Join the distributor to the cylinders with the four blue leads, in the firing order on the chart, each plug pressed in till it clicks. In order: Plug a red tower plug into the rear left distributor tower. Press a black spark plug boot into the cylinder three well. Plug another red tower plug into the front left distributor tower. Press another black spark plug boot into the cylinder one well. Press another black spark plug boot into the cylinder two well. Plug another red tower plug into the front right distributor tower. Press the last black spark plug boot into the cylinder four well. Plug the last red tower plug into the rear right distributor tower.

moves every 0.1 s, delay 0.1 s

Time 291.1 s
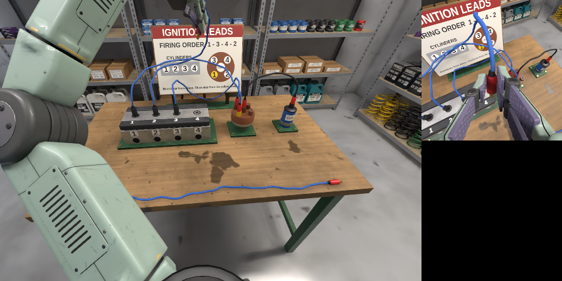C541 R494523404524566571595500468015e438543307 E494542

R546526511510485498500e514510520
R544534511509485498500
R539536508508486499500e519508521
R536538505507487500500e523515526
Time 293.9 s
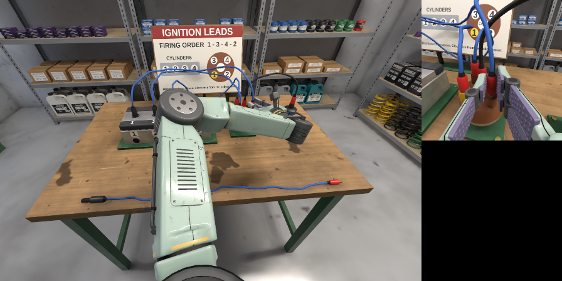C541 R545598419468518593594499533015e483558338 E494542

R499506500498500500500
R499510501497500500500
R499512501
R498513501497500500500
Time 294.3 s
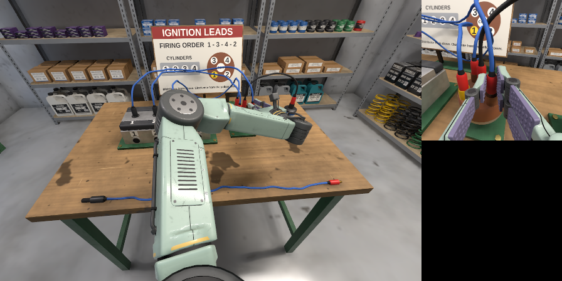C541 R545599419468519593594499533015e483559338 E494542

R498513501
hold
hold
R499504501499499500500
R499501500
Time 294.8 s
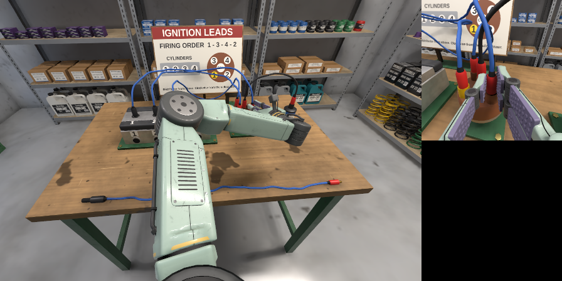C541 R545600419468520593595499533015e482560338 E494542

R499498500500499500500
R498497500
hold
R499497500500500501500
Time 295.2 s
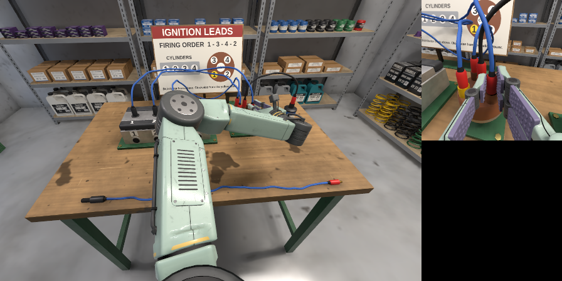C541 R545600418468520593594499533015e483559338 E494542

hold
hold
R499498500
R499499500500499500510
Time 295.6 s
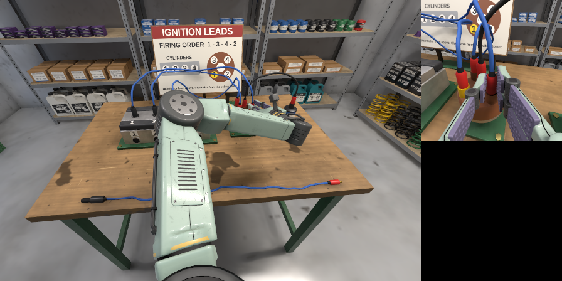C541 R545600418468520593594500533015e482559338 E494542

R499499500500499500509
hold
hold
hold
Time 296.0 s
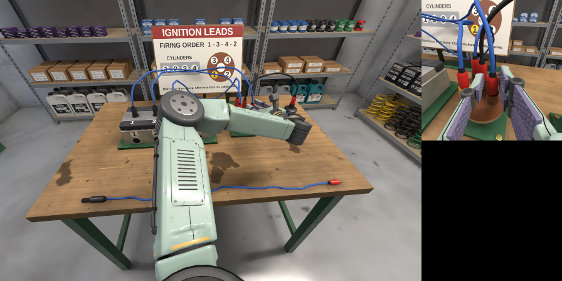C541 R545600419467520592594499534024e483559338 E494542

hold
R500499500500500500475
hold
hold
hold
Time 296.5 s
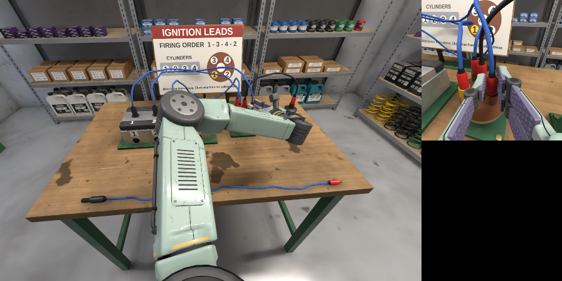C541 R545599419467520592594499534016e483559338 E494542

hold
hold
hold
R499505500499500500500
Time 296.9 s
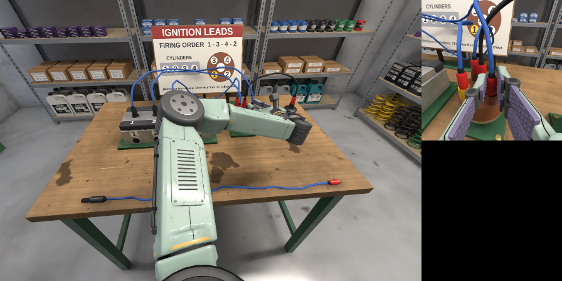C541 R545599419467520592594499534015e483559338 E494542

R499509501498500500500
R499510501
hold
hold
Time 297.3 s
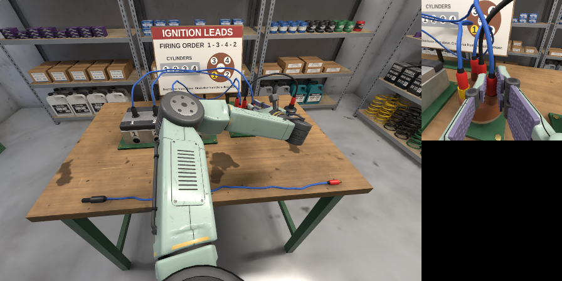C541 R545600419467519592594499534015e483560339 E494542

R499505501498500500500
R499501500499500500500
R499498500
R499497500
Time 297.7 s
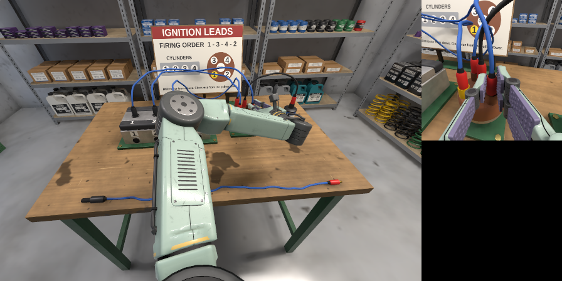C541 R545600419468519593594499533015e483560338 E494542

R499497500500500501500
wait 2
R499498500
R499499500501500500510
R499499500501500500509
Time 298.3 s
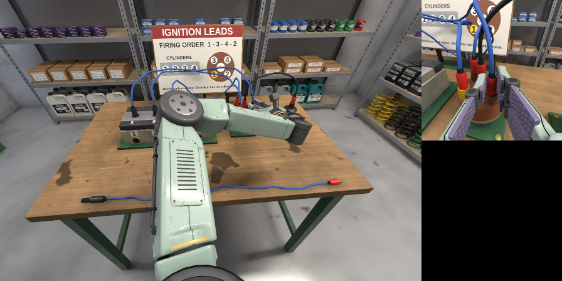C541 R545599419468520592594500533015e482559338 E494542

hold
hold
R501500498
R505497487
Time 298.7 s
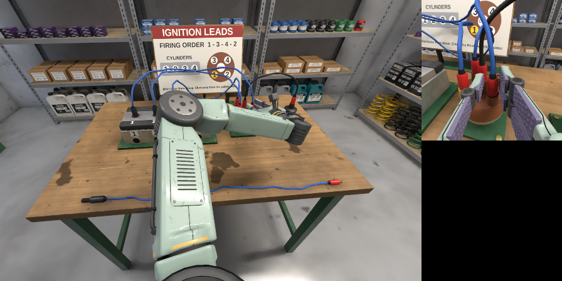C541 R545599419468520593594499533024e482559338 E494542

R506495475499500500515
R492493469493504499500e477483490
R474491468487509497500
R460492472482512496500
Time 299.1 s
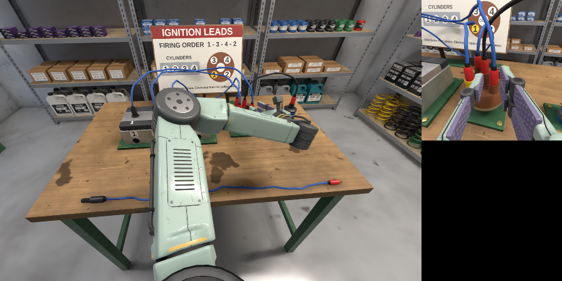C541 R545598409470524593595500530028e478556336 E494542

R454495476480513496500e421501462
R452497476479514497500e422509455
R451498474479515498500
R454500470479516499500
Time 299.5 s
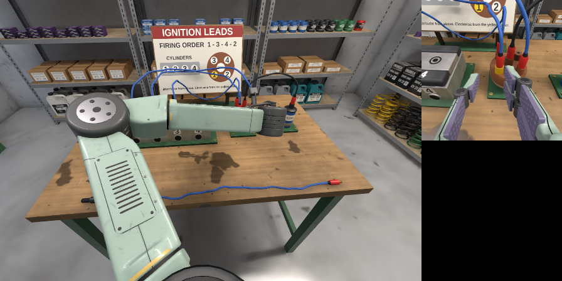C541 R526595398490550586599501511039e446553320 E494542

R458503466480516500500
R460505465481515501500
R461506465481516502500
R461507464482517503500
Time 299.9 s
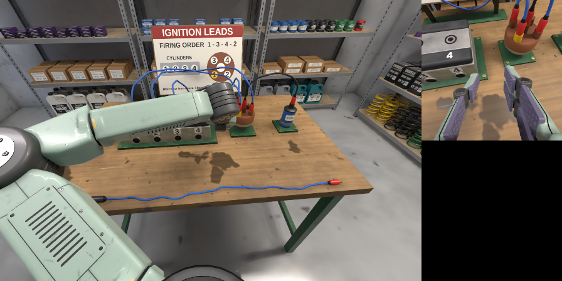C541 R508596383507573568599501488039e425555296 E494542

R461509466484517503500
R458511467484518505500
R456511469485519506500e488508469
R452511471486520507500
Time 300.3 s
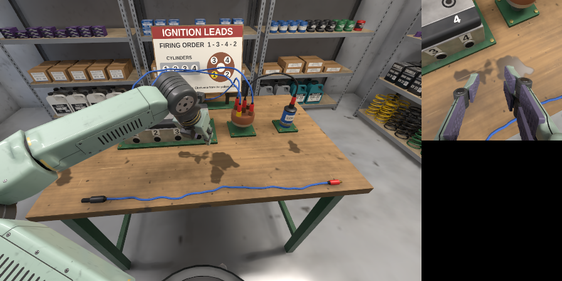C541 R490600368517588544593501463039e415560279 E494542

R451511473486520508500
R451511476487521508500
R450510478489521509500
R448509478490521510500
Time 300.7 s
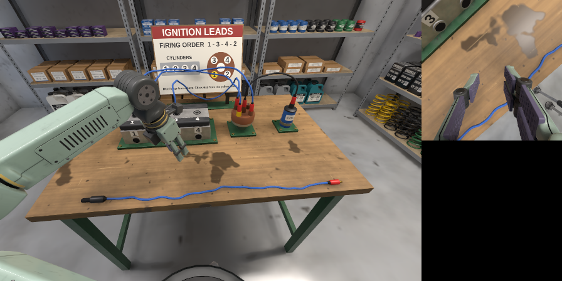C541 R470604357517596521577500436039e412564269 E494542

R448508478491521511500
R447507479491521511500
R447505479492521512500
R447503478494522513500e501487480
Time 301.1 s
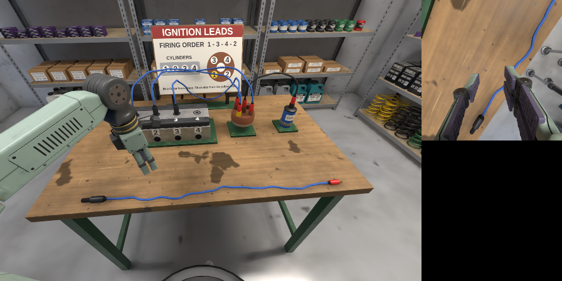C541 R447608347506600504553500415039e411564262 E494542

R447502478495522513500e501487476
R450503478496520512500
R453505480497519511500
R465508486498514509500
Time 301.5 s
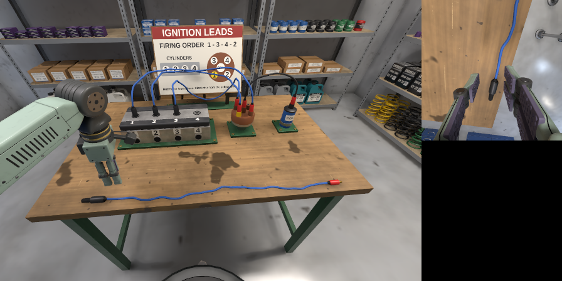C541 R425610338489599498524500403039e411561252 E494542

R478511491499508506500
R490508496499504503500
R497502499
hold
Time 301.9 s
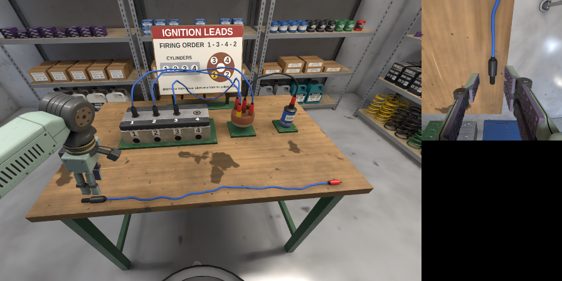C541 R415613333480598498509500400039e411563246 E494542

hold
R498512499
R496524498
R495530498
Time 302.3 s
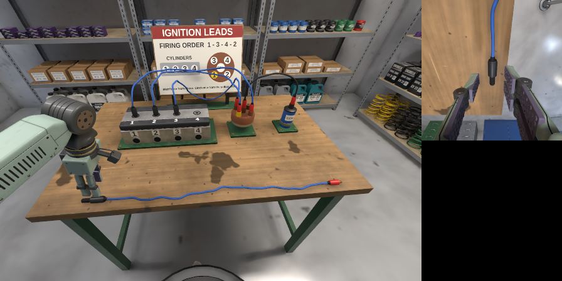C541 R414617333479598498509500400039e410563246 E494542

R495529498
R496523499
R498517500
R498514499
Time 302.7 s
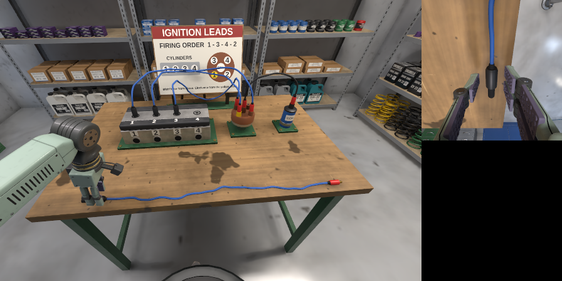C541 R412628332479598498509500400039e409569245 E494542

R498512499
R498507500
hold
hold
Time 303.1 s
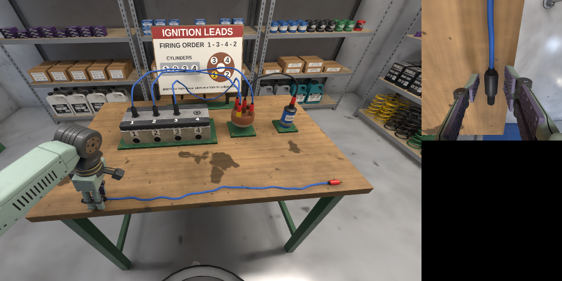C541 R411632332479598498509500400039e409571244 E494542

R501500500500500500460
hold
R500500500
hold
hold
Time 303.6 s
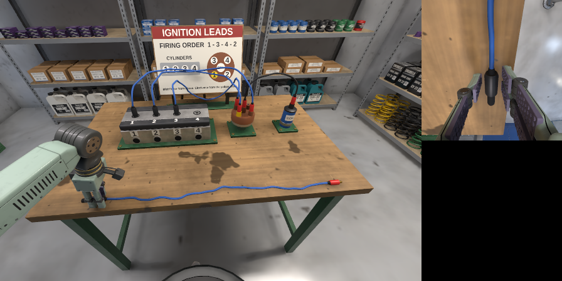C541 R411632332479598498509500400027e409571244 E494542

hold
hold
hold
hold
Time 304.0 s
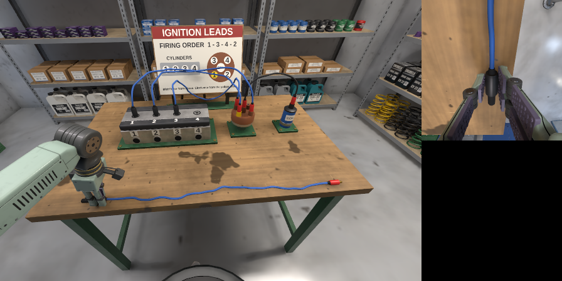C541 R411632332479598498509500400019e409571244 E494542

hold
R500487500
R501472501500499499500
R503459503501497496500
